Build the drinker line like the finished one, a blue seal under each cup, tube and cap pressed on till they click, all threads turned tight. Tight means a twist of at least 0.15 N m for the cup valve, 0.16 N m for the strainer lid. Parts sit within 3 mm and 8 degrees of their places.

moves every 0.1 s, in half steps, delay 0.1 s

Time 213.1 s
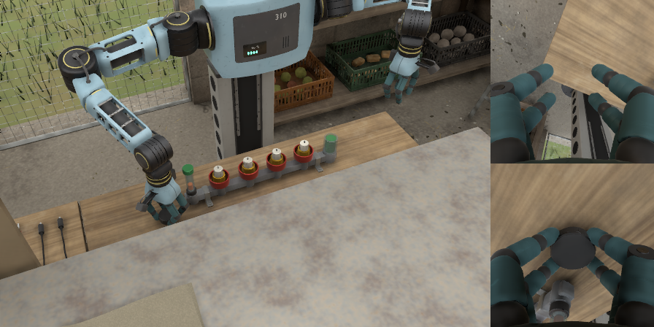C546 R440739439500600500411500546027t520480630i519522631m481524631r481479630e389665495 L603714526500600500433500426039t519528631i519473631m481473631r481527631e621666600

R518358512502484500500
R548378523502458500500
R581408537502430500500e523484466
R605440546502408502500e533480449 Le502494500
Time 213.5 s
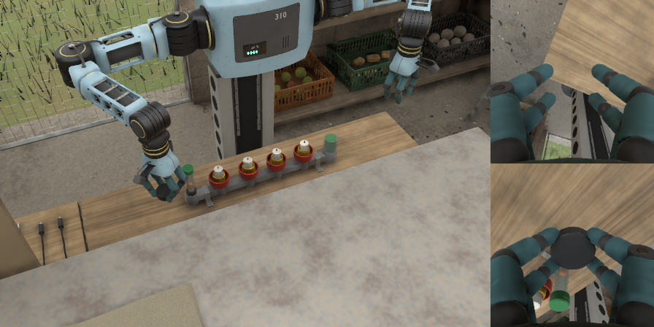C546 R444716442500600499405501532027t520480630i519522631m481523631r481479630e390663494 L603714526500600500433500426039t519528631i519473631m481473631r481527631e621666600

R613460552500400502500e543478443
R617472554500396500500
R617480556502396500500
R619486556502394500500
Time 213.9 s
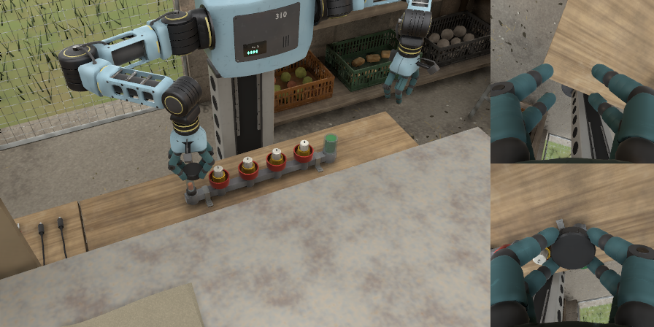C546 R464709450499600499403499474027t520480630i519522631m481523631r481479630e398659483 L603714526500600500433500426039t519528631i519473631m481473631r481527631e621666600

R619492556502394498500
R619496554502394498500
R619498554502394498500e593482438
R619502556502396498500i501468484m501466483r501531484
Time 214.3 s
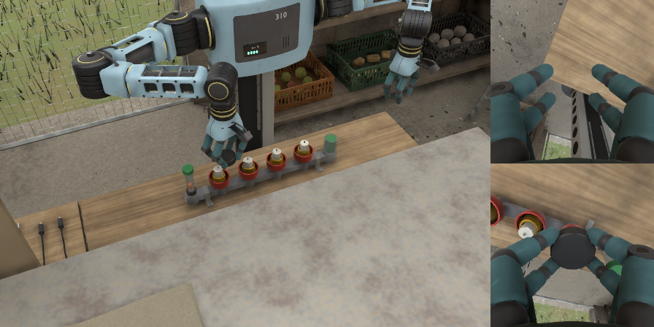C546 R485708459499600500437499422027t520480630i519522631m481523631r481479630e412657471 L603714526500600500433500426039t519528631i519473631m481473631r481527631e621666600

R619504556500396498500
R619506556500394498500
R619508556502394498500
R619512556502394498500
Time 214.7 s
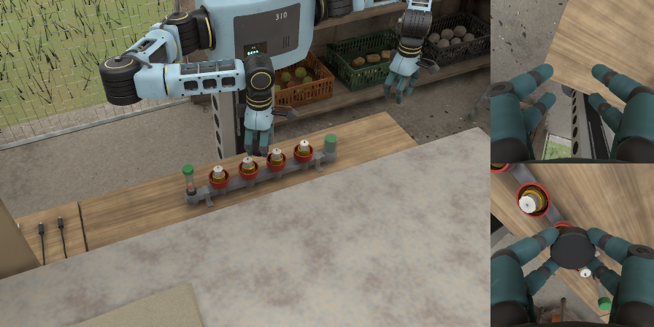C546 R505708468499600499495499400027t520479630i519522630m481523631r481478630e432655463 L603714526500600500433500426039t519528631i519473631m481473631r481527631e621666600

R617516554502396498500
R617520554500396498500e624508494
R617522554500396498500t499519493i501468484m501467483r501531484e622508504
R615528554500396496500i501468484m501467483r501531484e622512514
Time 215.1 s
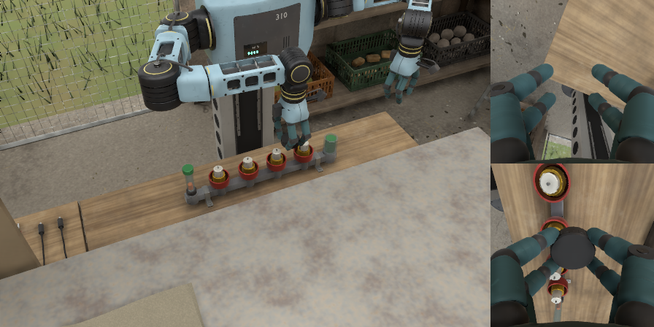C546 R526711476499600500555501416027t520479630i519522630m481523631r481478630e454656461 L603714526500600500433500426039t519528631i519473631m481473631r481527631e621666600

R611532552502402496500i501468484m501467483r501531484
R595538546502414498500i501468484m501467483r501531484
R577540537500430498500i501468484m501467483r501532484
R548538525500454498500i501468484m501467483r501532484
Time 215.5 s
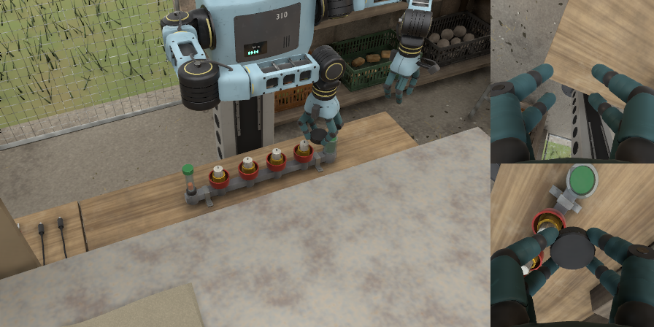C546 R544717484499600500591501458027t520479630i519522630m481523631r481478630e472660465 L603714526500600500433500426039t519528631i519473631m481473631r481527631e621666600

R526532514500474496500i501468484m501467483r502532484
R510520506i502468484m502467483r502532484
R502510504500496498500i502468484m502467483r502532484
Rt498519493i502468484m502467483r502532484
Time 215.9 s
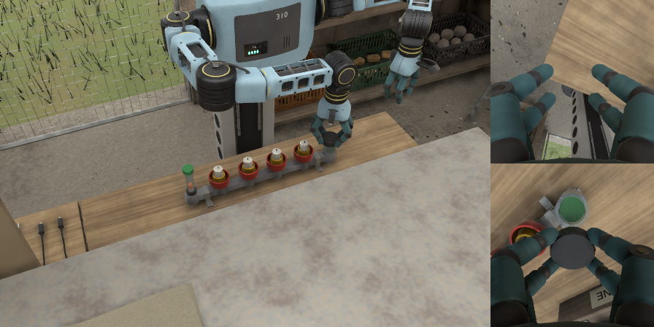C546 R549722487500600500596500473027t520479630i519522630m481523631r481478630e476662466 L603714526500600500433500426039t519528631i519473631m481473631r481527631e621666600

Ri502468484m502467483r502532484
Ri502468484m502467483r502532484
Ri502468484m502467483r502532484
Ri502468484m502467483r502532484
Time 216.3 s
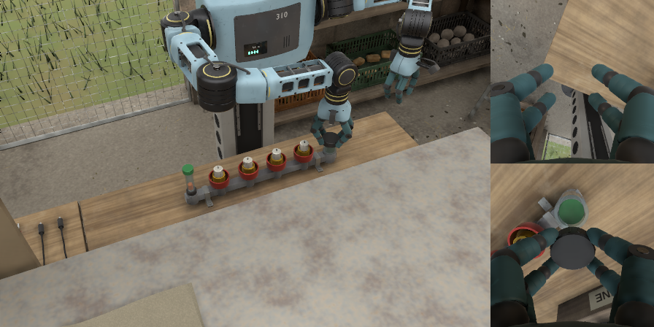C546 R549722487500600500596500473027t519479630i519522630m481523631r481478630e476662466 L603714526499600500433500426039t519528631i519473631m481473631r481527631e621666600

R496500500i502468484m502467483r502532484
Ri502468484m502467483r502532484
R496500500i502468484m502467483r502532484
R496498500i502468484m502467483r502532484
Ri502468484m502467483r502532484
Ri502468484m502467483r502532484
Ri502468484m502467483r502532484
R498500508t499519493i502468484m502467483r502532484
R502502522i502468484m502467483r502532484
R507504536i502468484m502467483r502532484
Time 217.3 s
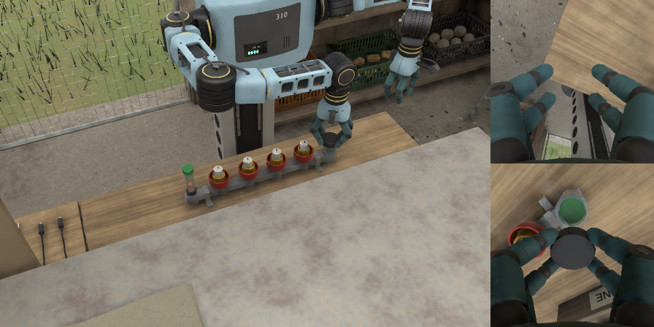C546 R549722487500600500596500473027t519479630i519522630m481523631r481478630e476662466 L603714526499600500433500426039t519528631i519473631m481473631r481527631e621666600

R509508544i502468484m502467483r502532484
R513508540502500506500i502468484m502467483r502532484
R514506528506500520500i502468484m502467483r502532484
R512506516506500524500i502468484m502467483r502532484
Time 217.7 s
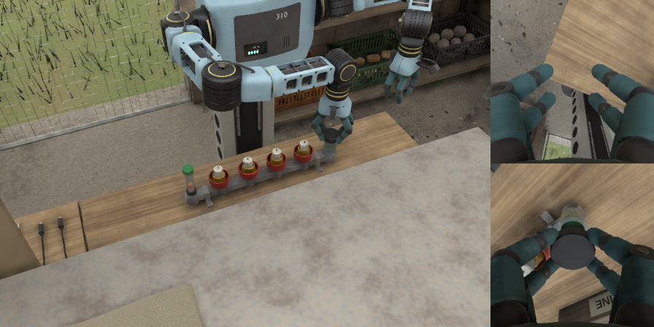C546 R551724494497600501596503473027t519479630i519522630m481523630r481478630e482663469 L603714526500600500433500426039t519528631i519473631m481473631r481527631e621666600

R508508508504500518500i502468484m502467483r502532484
R500508504i502468484m502467483r502532484
R492506504i502468484m502467483r502532484
R488502504i502468484m502467483r502532484
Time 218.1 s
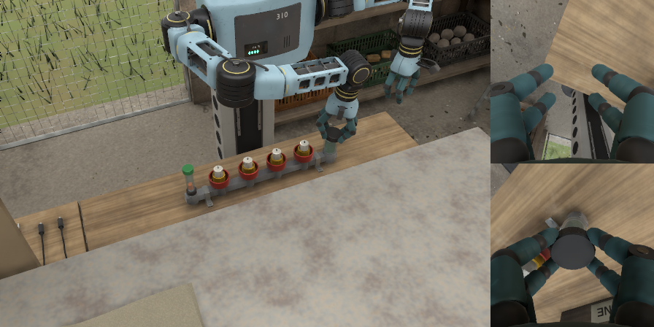C546 R553725495487599503596513474027t519479630i519522630m481523630r481478630e486664472 L604714526499600500433500426039t519528631i519473631m481473631r481527631e621666600

R488500504500500498500i502468484m502467483r502532484
R488500502500500494500i502468484m502467483r502532484
R488500504498500488500i502468484m502466483r502531484
R488500504496500484500i502468484m502466483r502531484
